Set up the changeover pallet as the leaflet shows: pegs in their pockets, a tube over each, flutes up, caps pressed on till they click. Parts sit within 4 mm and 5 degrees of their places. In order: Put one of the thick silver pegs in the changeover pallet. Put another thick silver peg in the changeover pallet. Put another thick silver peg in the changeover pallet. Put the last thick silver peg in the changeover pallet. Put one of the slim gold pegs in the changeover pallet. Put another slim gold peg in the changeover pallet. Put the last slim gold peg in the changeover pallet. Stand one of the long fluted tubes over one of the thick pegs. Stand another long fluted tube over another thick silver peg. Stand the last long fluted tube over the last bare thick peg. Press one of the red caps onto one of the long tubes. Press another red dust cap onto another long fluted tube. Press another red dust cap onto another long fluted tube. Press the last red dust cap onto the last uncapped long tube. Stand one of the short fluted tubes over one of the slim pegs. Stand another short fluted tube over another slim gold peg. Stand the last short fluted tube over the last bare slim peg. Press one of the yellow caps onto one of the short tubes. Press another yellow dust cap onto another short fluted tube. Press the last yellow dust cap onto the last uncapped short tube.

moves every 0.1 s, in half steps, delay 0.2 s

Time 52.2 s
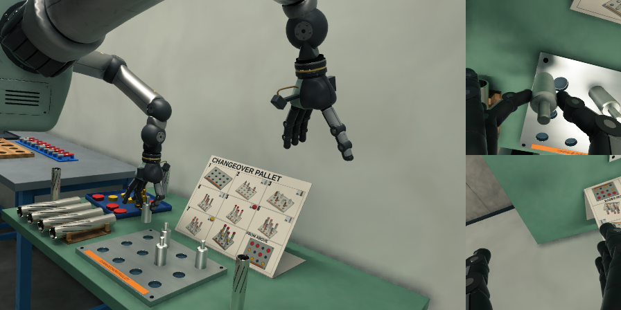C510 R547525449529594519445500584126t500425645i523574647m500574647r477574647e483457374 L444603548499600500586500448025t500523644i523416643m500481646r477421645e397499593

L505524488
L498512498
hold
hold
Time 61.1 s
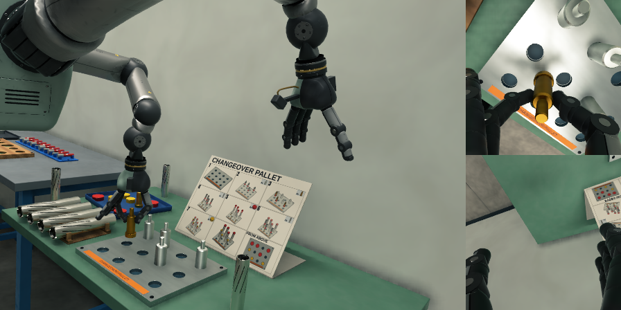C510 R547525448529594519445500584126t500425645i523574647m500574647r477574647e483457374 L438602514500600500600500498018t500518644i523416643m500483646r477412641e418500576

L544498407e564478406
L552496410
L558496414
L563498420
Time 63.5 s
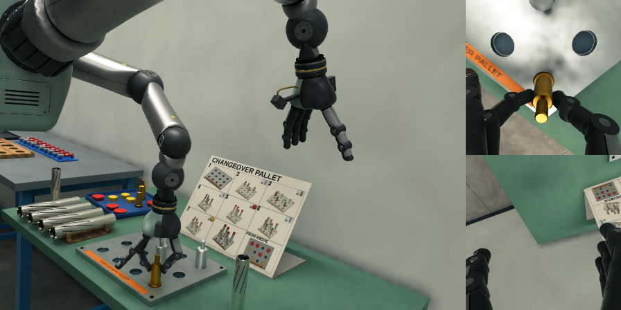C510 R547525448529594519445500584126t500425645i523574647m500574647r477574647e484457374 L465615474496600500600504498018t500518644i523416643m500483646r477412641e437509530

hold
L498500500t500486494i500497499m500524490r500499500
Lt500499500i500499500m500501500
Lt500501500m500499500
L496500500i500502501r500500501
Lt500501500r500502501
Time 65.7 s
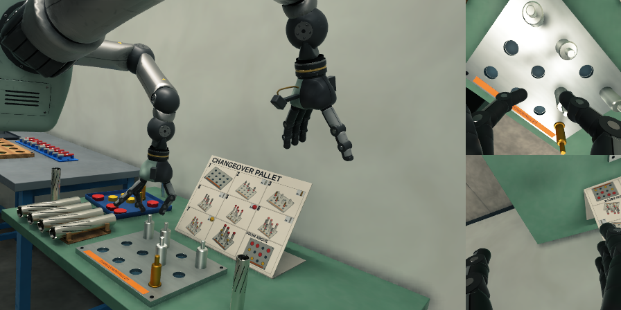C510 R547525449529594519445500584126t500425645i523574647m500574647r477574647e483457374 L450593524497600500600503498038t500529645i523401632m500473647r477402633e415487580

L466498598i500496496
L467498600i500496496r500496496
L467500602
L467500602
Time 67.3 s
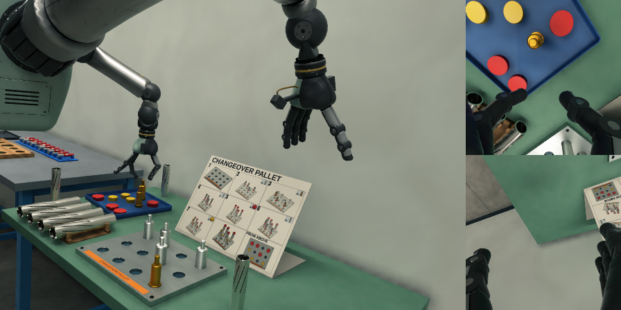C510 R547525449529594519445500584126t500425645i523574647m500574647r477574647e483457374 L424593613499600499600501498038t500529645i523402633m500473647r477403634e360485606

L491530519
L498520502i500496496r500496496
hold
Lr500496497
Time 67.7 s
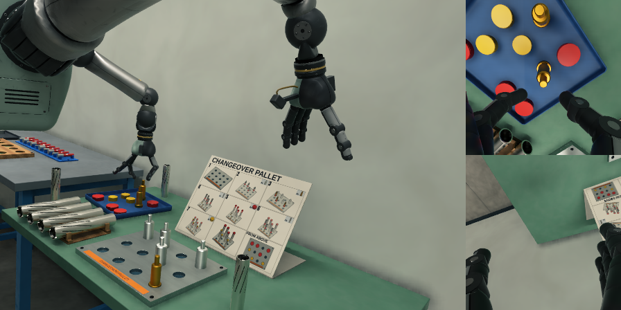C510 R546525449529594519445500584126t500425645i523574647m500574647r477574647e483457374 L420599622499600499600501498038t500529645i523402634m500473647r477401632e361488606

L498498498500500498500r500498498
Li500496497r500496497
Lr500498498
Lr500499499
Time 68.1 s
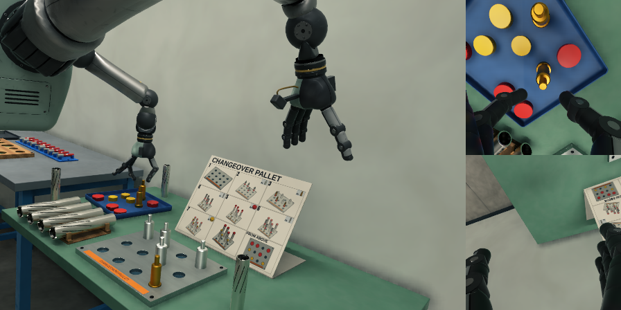C510 R546525449529594519445500584126t500425645i523574647m500574647r477574647e483457374 L421599622500600500600500498038t500529645i523403634m500473647r477399631e360488606

Li500496496
Lr500498498
L498498496i500496497
Li500497498
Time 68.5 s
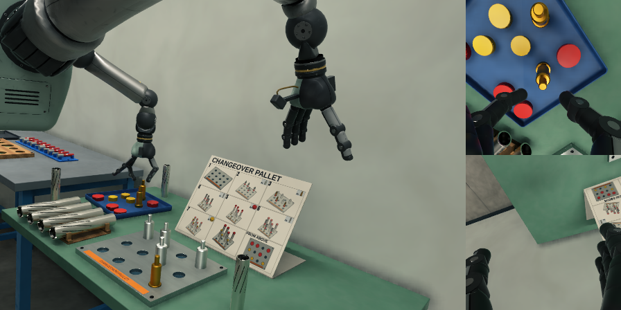C510 R547525449529594519445500584126t500425645i523574647m500574647r477574647e483457374 L421599622500600499600500498038t500529645i523401632m500473647r477399631e360488606

Li500497497
hold
Li500498498
L500508500
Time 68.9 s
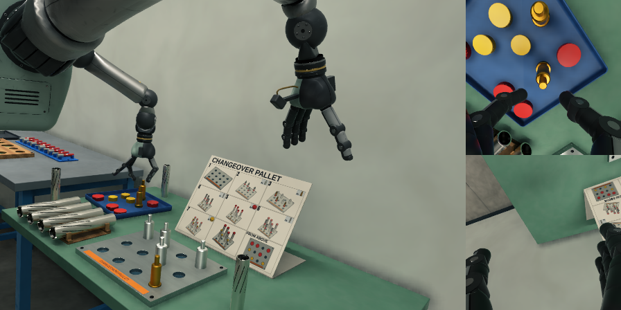C510 R546525449529594519445500584126t500425645i523574647m500574647r477574647e483457374 L421599622500600500600500498038t500529645i523400631m500473647r477399631e360488606

L500528500502500500500
L498544498
L498552498
L498550498
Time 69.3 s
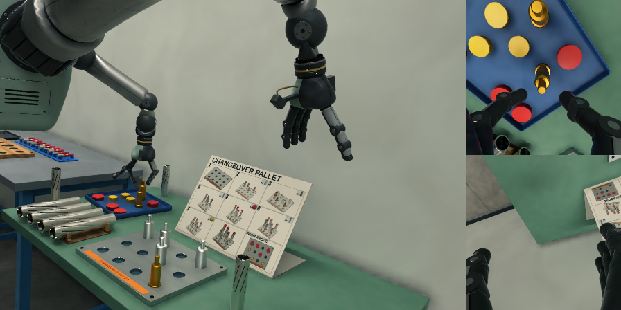C510 R546525449529594519445500584126t500425645i523574647m500574647r477574647e483457374 L421605622500600500600500498038t500529645i523399631m500473647r477399631e362491606

L498542498
L498528498t500497500i500499499m500503500r500498498
L498512498t500494500m500507500
L498502498t500491500m500510500
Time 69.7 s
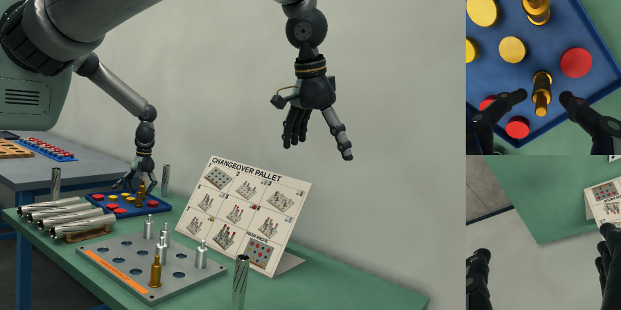C510 R547525449529594519445500584126t500425645i523574647m500574647r477574647e483457374 L421615622500600500600500498037t500528645i523399631m500473647r477399631e365496605

Lt500489500i500498498m500511500
Lt500497500m500505499
Lt500490496i500500499m500517492r500500499
Lt500481491i500503502m500532482r500503502
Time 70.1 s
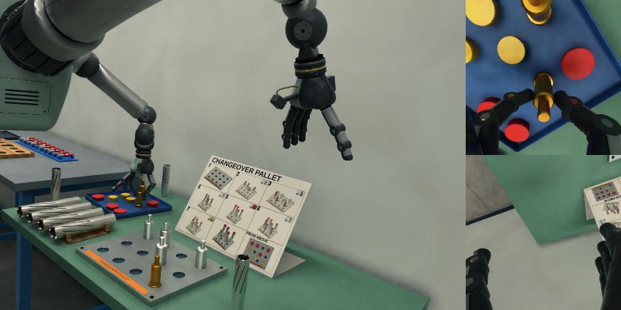C510 R546525449529594519445500584126t500425645i523574647m500574647r477574647e483457374 L421615622500600500600500498022t500520645i523400631m500481647r477400632e365496605

Lt500474486i500505504m500539475r500505504
Li500505504m500537477r500505504
L498488496t500473486i500504503m500539476r500503502
L500468494r500503502
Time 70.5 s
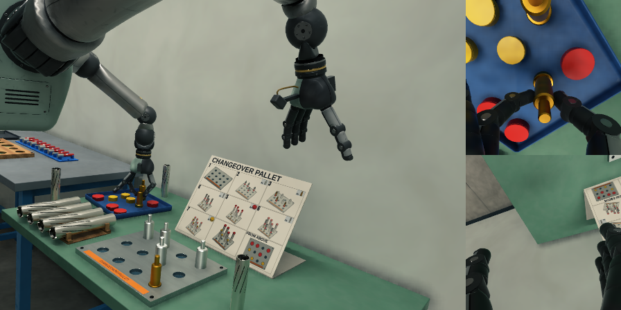C510 R547525449529594519445500584126t500425645i523574647m500574647r477574647e483457374 L421615622500600500600500498018t500519643i523408638m500484645r477408638e365496605

L502458476t500474487i500502501
L504460446i500502501r500503502
L507470419e502484502
L510480407i500504502r500503502
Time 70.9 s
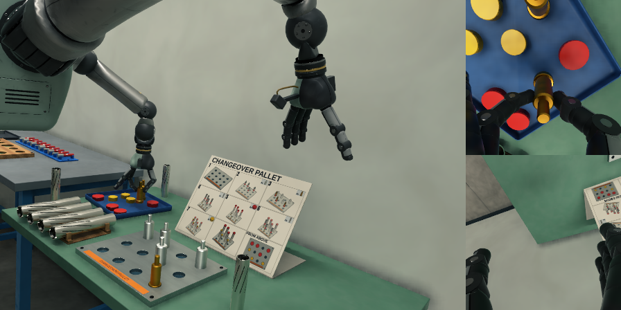C510 R546525449529594519445500584126t500425645i523574647m500574647r477574647e483457374 L421608616500600500600500498018t500518643i523411640m500483645r477411640e362493606

L511488399
L511490397i500505503
L511490399i500505503
L511488399
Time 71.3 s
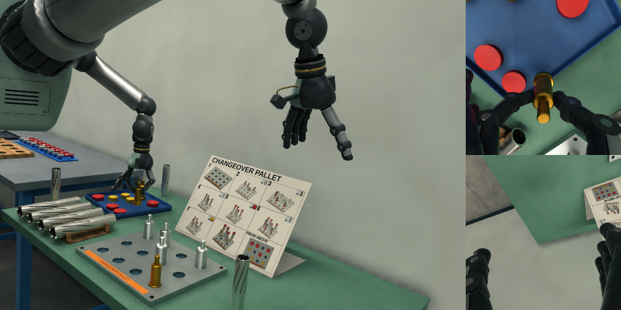C510 R547525449529594519445500584126t500425645i523574647m500574647r477574647e483457374 L424605594500600501600500498018t500518643i523415642m500483645r477413641e365491605

L511490397e549500491
L509492399e555500488
L511492399e557506486
L509494397e563510482
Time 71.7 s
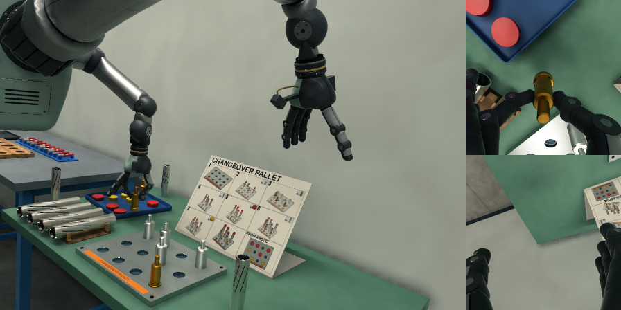C510 R547525449529594519445500584126t500425645i523574647m500574647r477574647e484457374 L427603572500600501600500498018t500518643i523418644m500483645r477413642e374492604

L509496395498500498500e570512473
L511498397
L511496395
L509498397
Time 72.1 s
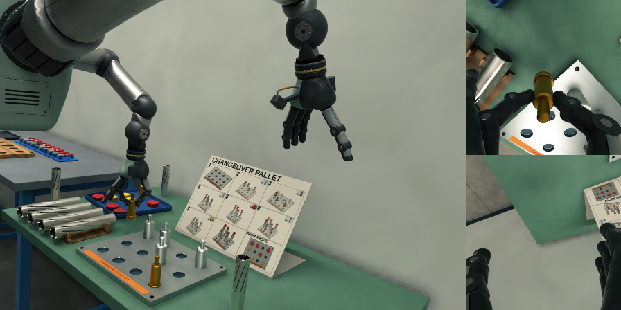C510 R547525449529594519445500584126t500425645i523574647m500574647r477574647e483457374 L429602550500600500600500498018t500518643i523419644m500483645r477414642e389495598

L509498399
L509498399
L511498397
L509498397e577514427
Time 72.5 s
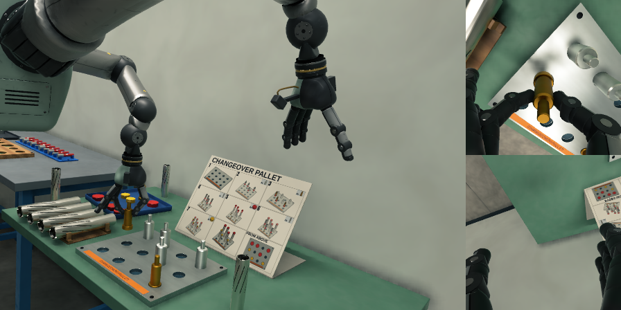C510 R547525448529594519445500584126t500425645i523574647m500574647r477574647e483457374 L432602527500600500600500498018t500518643i523419644m500483645r477414642e406499587

L510500401e577498419
L508504409e569492417
L505512427e550500433
L502524462
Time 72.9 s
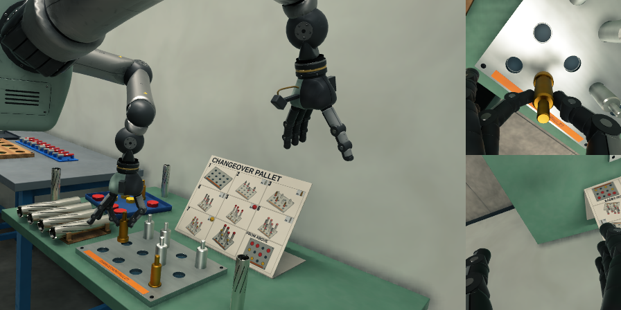C510 R547525448529594519445500584126t500425645i523574647m500574647r477574647e483457374 L434603506499600501600501498018t500518643i523419644m500483645r477414642e423500569

L497524488
hold
L496502502
hold
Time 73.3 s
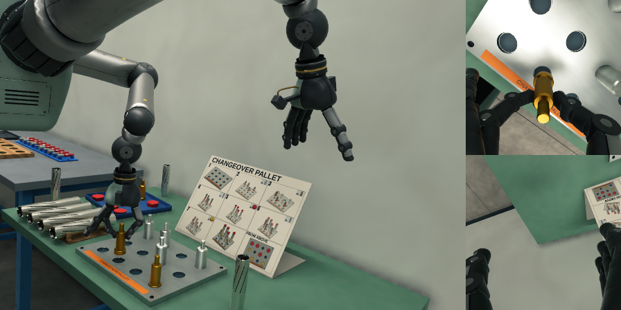C510 R547525449529594519445500584126t500425645i523574647m500574647r477574647e484457374 L435607500499600500600501498018t500518643i523419644m500483645r477414642e426503564

hold
L498510498
L496522500
L494522502
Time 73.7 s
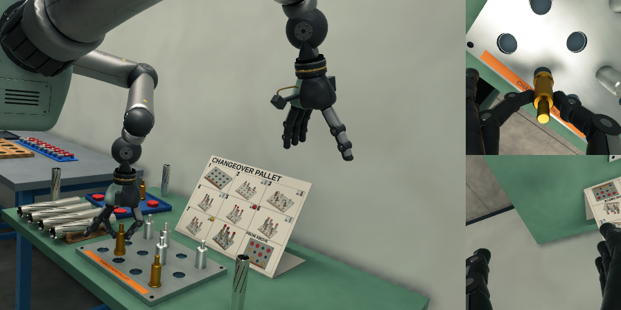C510 R547525448529594519445500584126t500425645i523574647m500574647r477574647e483457374 L435608500499600500600501498018t500518643i523419644m500483645r477414642e426504564

L496516500
L498512500
L498512500
L496512500
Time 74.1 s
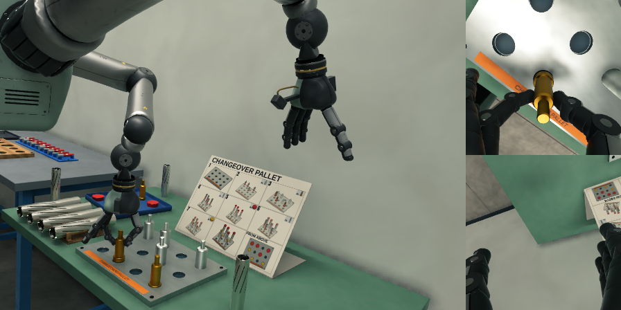C510 R547525449529594519445500584126t500425645i523574647m500574647r477574647e484457374 L434613500499600500600501498018t500518643i523419644m500483645r477414642e426507563

L496510500
L498506500
hold
hold
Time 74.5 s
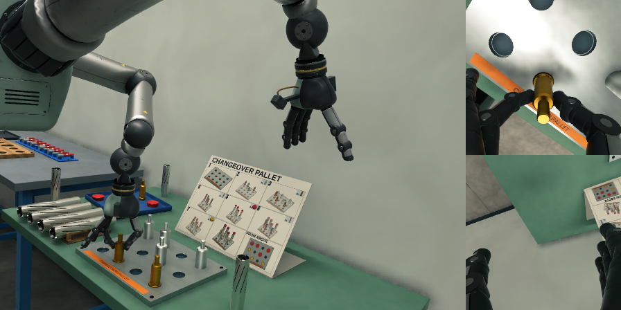C510 R547525448529594519445500584126t500425645i523574647m500574647r477574647e484457374 L434615500499600500600501498018t500518643i523419644m500483645r477414642e425508563

hold
Lt500480491m500531485
Lt500493497m500512496
L498500500t500501500m500501500
Lm500499500
Lt500501500
L496498502
L496480504t500503500m500499500
L497460512t500507501i500493496m500494500r500495496
L492456537500498500500t500508501i500488493m500492500r500492494
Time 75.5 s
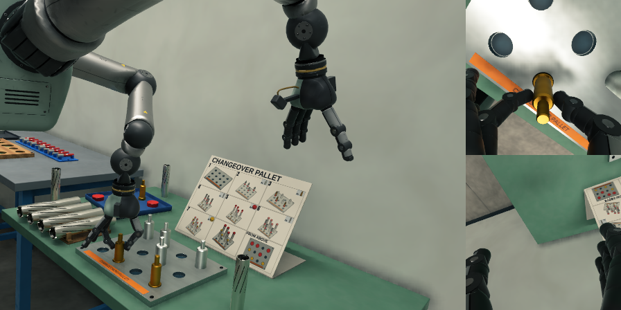C510 R547525448529594519445500584126t500425645i523574647m500574647r477574647e484457374 L434614500499600500600501498023t500521644i523419644m500481646r477414642e425507564

L488462565500496500500t500505501i500485490m500494501r500491493
L488474589500494500500i500487490r500489491
L487486601500492500500r500491493
L485490605502492500500t500501500i500493494
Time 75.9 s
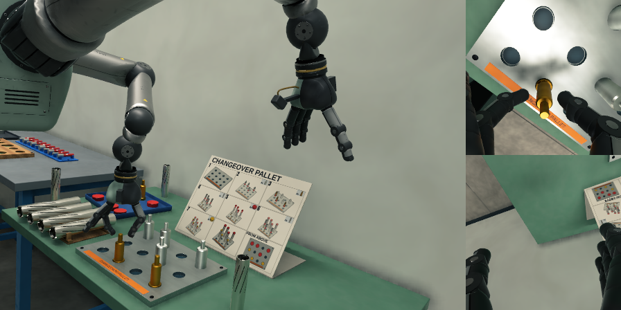C510 R547525448529594519445500584126t500425645i523574647m500574647r477574647e484457374 L433606510500600500600500500036t500527645i523406636m500474646r477406636e418500576

L485490603500494500500
L485490603500494500500i500494495r500499499e422472561
L485490603502492500500e425468553
L487488605500492500500i500496496
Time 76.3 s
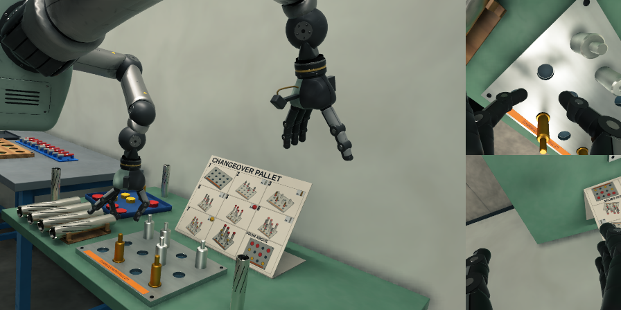C510 R547525449529594519445500584126t500425645i523574647m500574647r477574647e483457374 L431604533500600500600500505038t500528645i523402633m500473647r477398630e401494591

L485490605500494500500i500498498
L485490607500492500500i500498498
L485490605500492502500
L485490605502492500500
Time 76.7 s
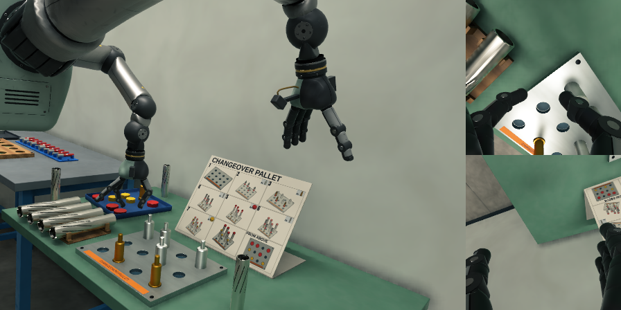C510 R547525448529594519445500584126t500425645i523574647m500574647r477574647e483457374 L428601556500600500599500511038t500528645i523400631m500473647r477398629e383489601

L485488603502494500500
L487488601500494500500e441500514
L487490601500492500500e449508509
L485490603502492500500e458500507
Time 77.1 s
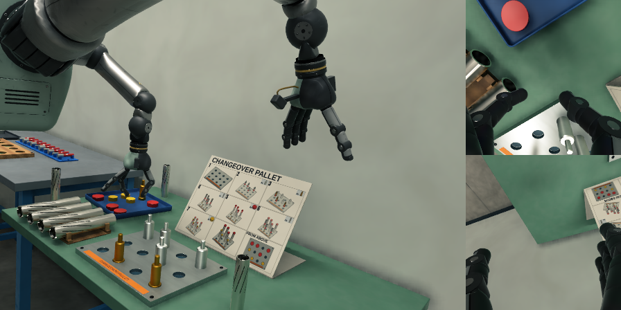C510 R547525449529594519445500584126t500425645i523574647m500574647r477574647e483457374 L426599579500600500599500516038t500528645i523399631m500473647r477398629e368488605

L485488603502492500500e470492504
L487488605500492500500
L487490601500494500500
L487490601502494500500
